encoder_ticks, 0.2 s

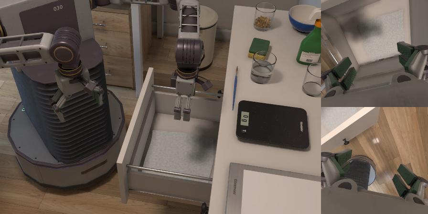R joints 116 32 -96 88 -69 98 -124, 576 -106 889, 0 0 -100, 0 -100 0, 112. L joints 104 37 -97 74 100 -94 82, 675 224 793, 1 0 -100, 70 -71 1, 112. Torso joints 48. Camera 1404 -364 1739, -58 39 -71, 56 83 0
3364,2412,951,3046,1266,3164,637,112,3230,2466,946,2895,3187,980,2984,112,48

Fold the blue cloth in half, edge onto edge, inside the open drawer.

3364,2412,951,3046,1266,3164,637,112,3227,2469,946,2900,3185,983,2986,72,48
